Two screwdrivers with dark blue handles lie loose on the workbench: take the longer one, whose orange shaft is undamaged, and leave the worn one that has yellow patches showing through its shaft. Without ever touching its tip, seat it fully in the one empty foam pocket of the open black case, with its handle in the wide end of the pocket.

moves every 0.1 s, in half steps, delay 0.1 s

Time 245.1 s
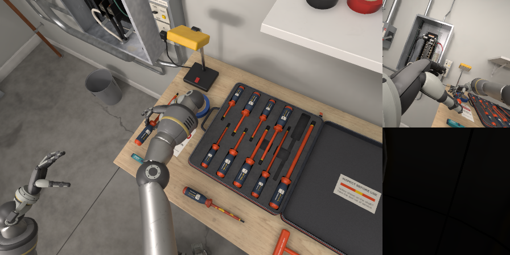C567 R437698335449567446418480553018t514533605i519564606m503564608r488607594l474590584e451660278 L377664287594522526514543411080t513510603i518411604m503411605r489410602l476412586e324719199

R566466490508544494500e473430490
R579472488507554496500e484422490
R586474487507558496500e500412489
R589480487504560496500e515412487
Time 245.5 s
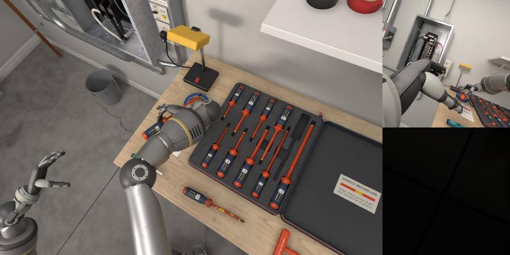C567 R451691333436571471441479578018t514533605i519564606m503564608r488607594l474590584e445645276 L377664287594522526514543411080t513510603i518411604m503411605r489410602l476412586e324718198

R590484488503560494500e528412483
R589488487503560494500e537414480
R589490487503560494500e542416477
R588494488501560496500e541426476
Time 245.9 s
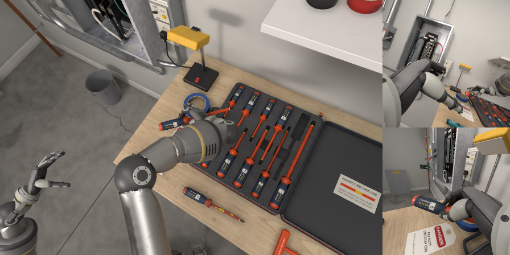C567 R471688332433574503480478595018t514533605i519564606m503564608r488607594l474591584e451626273 L377664286594522526514543411080t513510603i518411604m503411605r489410602l476412586e325718198

R588494488500560497500e522450480
R586494487500560497500e510468484
R586498487499562496500e506474486
R586500489499562496500e501484490
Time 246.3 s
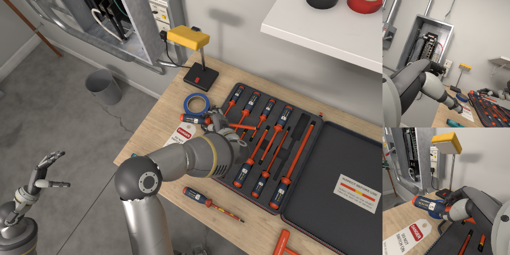C567 R490687330442575532524478594018t514533605i519564606m503564608r488607594l474591584e457614269 L377664286594522526514543411080t513510603i518411604m503411605r489410602l476412586e324719199

R586502489500560497500e493494496
R585502491500560497500e493500499
R585504491499562499500e494496497
R586504492499562499500e499498499
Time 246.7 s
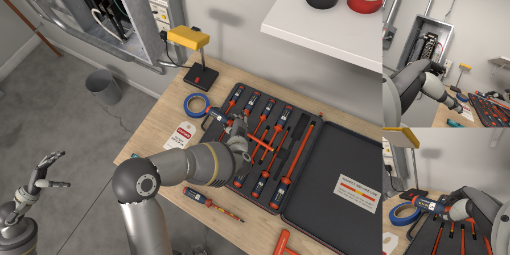C567 R510688329464576554563478574018t514533605i519564606m503564608r488607594l473591584e457612267 L377664287594522526514543411080t513510603i518411604m503411605r489410602l476412586e324719198

R586506492499562499500e499508504
R585510494500560497500e492522511
R583512495500560497500e493528516
R585510497499562499500
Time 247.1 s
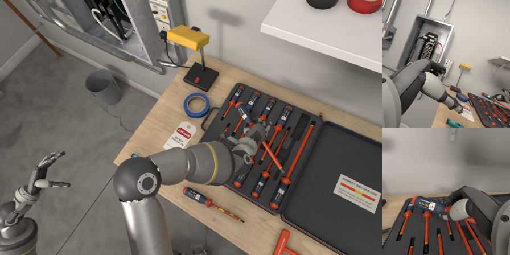C567 R529690328492577564590477538018t514533605i519564606m503564608r488607594l473591584e457613268 L377664287594522526514543411080t513510603i518411604m503411605r489410602l476412586e325718198

R586512495500562500500
R588514496501560499500
R586518498499560499500
R582520499499556499500
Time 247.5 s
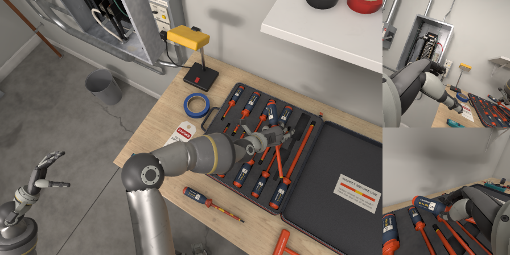C567 R549693326521577561597478495018t514533605i519564606m503564608r488607594l473591584e456624273 L377664286594522526514543411080t513510603i518411604m503411605r489410602l476412586e324719199

R574518499500552500500
R562518500500544500500
R552518498500536497500
R541518498500526497500
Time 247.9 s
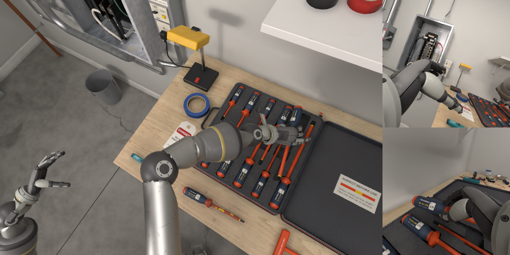C567 R565697326541577549589478460018t513533605i519564606m503564608r488607594l473591584e461639278 L377664286594522526514543411080t513510603i518411604m503411605r489410602l476412586e324719199

R531516500500520500500
R518508498500512500500
hold
hold
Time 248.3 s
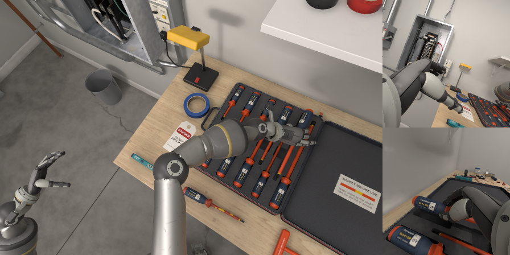C567 R571700325547577544583478449018t513533605i519564606m503564608r488607594l473591584e466647280 L377664287594522526514543411080t513510603i518411604m503411605r489410602l476412586e324719199

hold
R501508501497500500500
R501516501
R503522500
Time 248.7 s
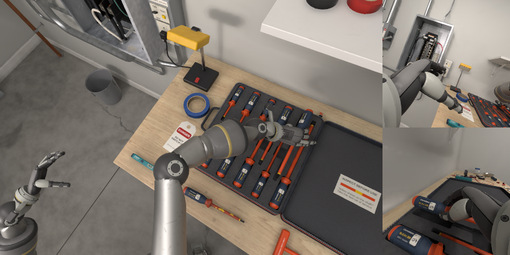C567 R571701326547577543583477449018t513533605i519564606m503564608r488607594l473591584e467648280 L377664286594522526514543411080t513510603i518411604m503411605r489410602l476412586e324719199

R501520501500502500500
R500518500
R500516500
R500514500
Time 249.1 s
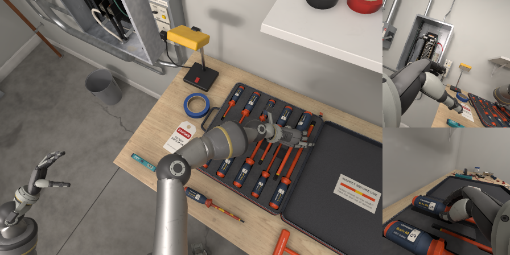C567 R571706326548577542582477448018t513533605i519564606m503564608r488607594l473591584e467652280 L377664287594522526514543411080t513510603i518411604m503411605r489410602l476412586e324719199

R500510500
hold
hold
hold
R499500499t500499500i500513500m500511500r499503498l499504497
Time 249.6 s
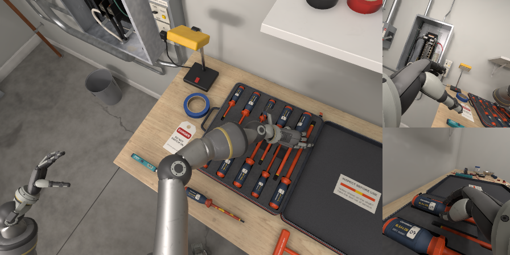C567 R571708326548577542583477448018t513533605i519564606m503564608r488607594l473591584e468654280 L377664286594522526514543411080t513510603i518411604m503411605r489410602l476412586e324719199

Rt500499500i500514500
Rt500499500i500514499m500512500
R500500500t500500501i500510499m500508500l499504497
Rt500501500i500501500m500501500l499504497
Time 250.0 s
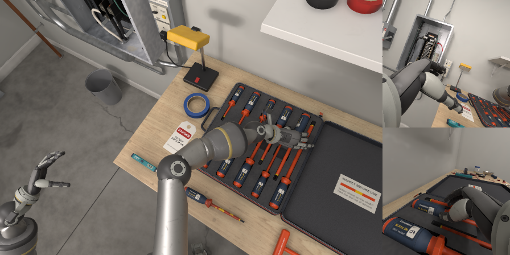C567 R571708326548577542583477448031t513533605i519578606m503575608r487610592l472595581e468654280 L377664286594522526514543411080t513510603i518411604m503411605r489410602l476412586e324719199

Ri500498500m500498499
Ri499496500m500497498
hold
hold
R500476500t499489500i500487499m500489499r502477510l503484510
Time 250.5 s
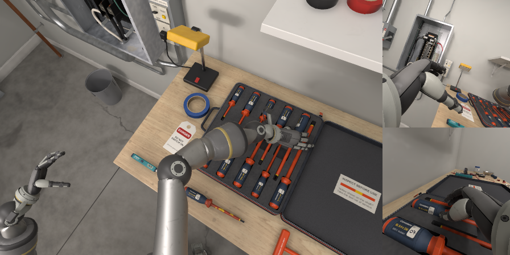C567 R571708326548577542583477448029t513534605i518577606m503574606r487610592l471598578e468654280 L377664286594522526514543411080t513510603i518411604m503411605r489410602l476412586e324719198

R499450499t499478500i500490500m500493500r503459510l505472514
R494428494t499476500i500496500m500498500r502470508l505477512
R491422492t500479500i500506500m500507500l503491504
R490424490t500485500i500510500m500510500r500501500l501503500
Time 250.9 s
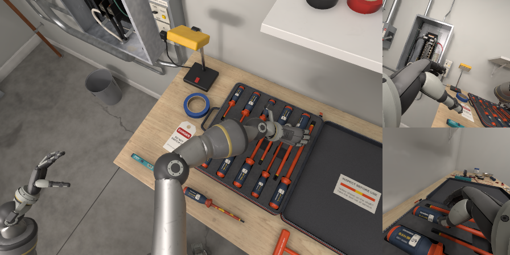C567 R571699325548577542583477448038t512517605i518567606m503567606r489577603l476576591e466646280 L377664286594522526514543411080t513510603i518411604m503411605r489410602l476412586e324719199

R490430490t500487500i500511500m500511500r500506500l500507498
R489440492t500488500i500512500m500511500r500509500l500508497
R490452490t500488499i500510500m500512500r500511500l500508496
R493464493t500491498i500509498m501510499r500509499l500507496
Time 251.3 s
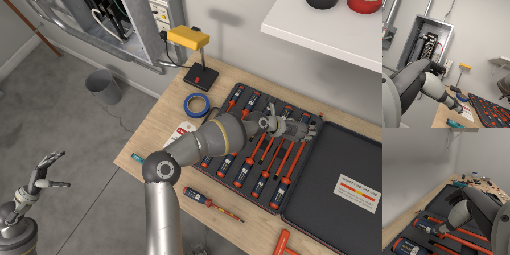C567 R568683323548577542583477448069t512499605i518581606m503580606r489581603l476581590e463634278 L377664286594522526514543411080t513510603i518411604m503411605r489410602l476412586e324719198

R494472494l500505497
R497484497i500503499
Rm500501500
hold
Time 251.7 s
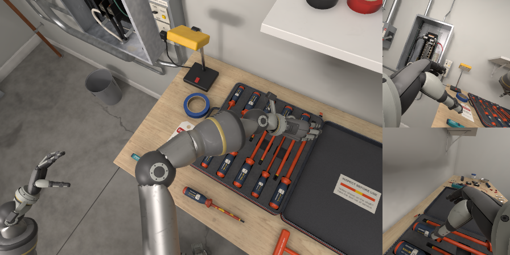C567 R567677322548577542583477448081t512490603i518586605m504590605r489590602l477585587e461629276 L377664286594522526514543411080t513510603i518411604m503411605r489410602l476412586e324719198

hold
hold
hold
R516514501
R533530501
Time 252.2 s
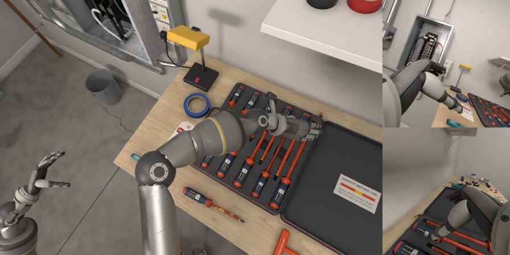C567 R567677322548577542583477448081t512490603i518589604m504590605r489590602l477586587e461630276 L377664286594522526514543411080t513510603i518411604m503411605r489410602l476412586e324719199

R547546501497500497500
R552552501496500493500
R551558502496500490500
R547558504496498493500
